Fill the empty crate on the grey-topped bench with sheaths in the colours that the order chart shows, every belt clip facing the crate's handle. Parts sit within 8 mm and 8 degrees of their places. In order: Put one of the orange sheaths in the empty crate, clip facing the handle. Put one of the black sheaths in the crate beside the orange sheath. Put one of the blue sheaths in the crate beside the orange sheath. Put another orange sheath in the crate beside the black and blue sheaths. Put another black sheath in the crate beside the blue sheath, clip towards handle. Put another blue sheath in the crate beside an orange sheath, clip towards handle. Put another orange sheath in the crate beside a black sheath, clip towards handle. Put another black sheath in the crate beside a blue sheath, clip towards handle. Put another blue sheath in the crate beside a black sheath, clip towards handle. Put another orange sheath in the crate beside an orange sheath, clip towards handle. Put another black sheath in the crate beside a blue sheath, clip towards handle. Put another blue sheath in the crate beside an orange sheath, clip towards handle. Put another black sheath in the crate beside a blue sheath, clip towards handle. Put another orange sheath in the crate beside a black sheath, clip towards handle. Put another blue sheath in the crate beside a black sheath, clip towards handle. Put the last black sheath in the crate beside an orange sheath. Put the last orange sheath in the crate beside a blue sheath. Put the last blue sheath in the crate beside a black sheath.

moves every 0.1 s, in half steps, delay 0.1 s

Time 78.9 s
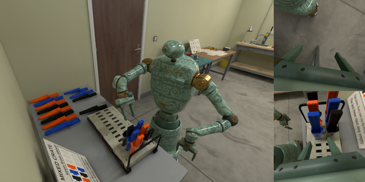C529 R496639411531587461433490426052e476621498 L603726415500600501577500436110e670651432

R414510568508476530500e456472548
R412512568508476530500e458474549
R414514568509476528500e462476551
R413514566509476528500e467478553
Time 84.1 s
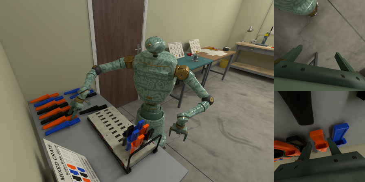C529 R381684457455581462564500423052e414621548 L597726454500600501593500462110e656651491

R500508500
hold
hold
R502498501500500500460
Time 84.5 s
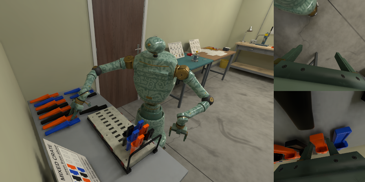C529 R381686457455581462564500423044e414622547 L597726454500600501593500462110e656651491

R502498501500500500460
R500500500500500500490
R499500502500500500490
R499494502500500500490
R502470501501502498500
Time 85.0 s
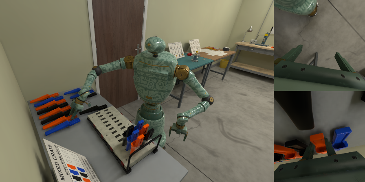C529 R381686457455581462564500423035e414622547 L597726454500600501593500462110e656651491

R505440498501506494500
R516422494498514486500
R527416488497522477500
R540420481497526472500
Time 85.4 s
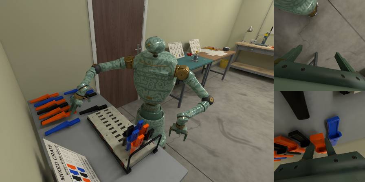C529 R384673456459584464558494419035e413618548 L597726454500600501593500462110e656651491

R554428472497526472500
R570436462497526472500
R580444455498526471500
R588452452498526471500
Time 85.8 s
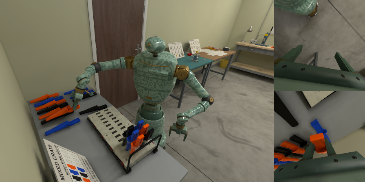C529 R397658449471591470538482409035e414611540 L597726454500600501593500462110e656651491

R588458452497524472500
R589460450497524472500
R589460450497526472500
R589460450497526472500
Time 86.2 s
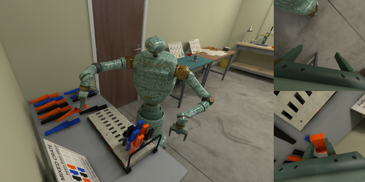C529 R416649438486595473514475404035e419608527 L597726454500600501593500462110e656651491

R589460450497526472500
R589462450497526472500
R589464450496524474500e542498447
R589464450496524474500
